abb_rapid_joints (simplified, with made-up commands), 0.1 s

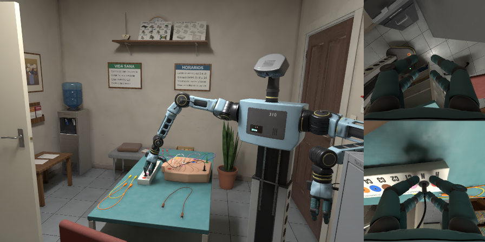R joints -53 116 -27 82 -27 9 112, 299 -660 71, 16 -24 -96, 89 46 4, 17, tips 18 -16 131, 19 17 131, -19 9 130, -19 -8 129. L joints 71 79 -84 126 -104 87 49, 367 322 207, 0 10 -100, 100 1 0, 24, tips 19 20 131, 19 -20 131, -19 -20 131, -19 20 131. Torso joints 829. Base. Camera 1286 400 693, -77 -61 -19, -63 78 2
T_ROB_R: MoveAbsJ [-52.7,116.1,-26.7,81.6,-27.2,8.6,111.6], v10, fine, tool0;
T_ROB_R: g_MoveTo 17.1;
T_ROB_R: Set_thumb [18.2,-16.5,131.1];
T_ROB_R: Set_index [18.6,16.8,131.0];
T_ROB_R: Set_middle [-18.6,8.8,129.7];
T_ROB_R: Set_ring [-18.6,-7.9,128.9];
T_ROB_L: MoveAbsJ [71.0,79.0,-83.9,126.3,-104.1,86.6,48.5], v10, fine, tool0;
T_ROB_L: g_MoveTo 23.5;
T_ROB_L: Set_thumb [18.7,20.0,131.2];
T_ROB_L: Set_index [18.6,-19.7,131.0];
T_ROB_L: Set_middle [-18.6,-19.6,131.5];
T_ROB_L: Set_ring [-18.6,20.2,131.3];
Set_torso [828.9];
Set_base [0.0,0.0,0.0];

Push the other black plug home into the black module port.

T_ROB_R: MoveAbsJ [-55.6,114.6,-23.3,79.2,-27.6,10.3,111.1], v150, fine, tool0;
T_ROB_R: g_MoveTo 16.7;
T_ROB_R: Set_thumb [18.2,-16.4,131.1];
T_ROB_R: Set_index [18.6,16.4,131.0];
T_ROB_R: Set_middle [-18.6,-9.2,119.7];
T_ROB_R: Set_ring [-18.6,9.6,120.7];
T_ROB_L: MoveAbsJ [71.2,78.5,-83.8,126.3,-104.0,87.1,48.9], v20, fine, tool0;
T_ROB_L: Set_index [18.6,-19.8,130.9];
T_ROB_L: Set_ring [-18.6,20.1,131.3];
Set_base [0.0,-0.1,0.0];
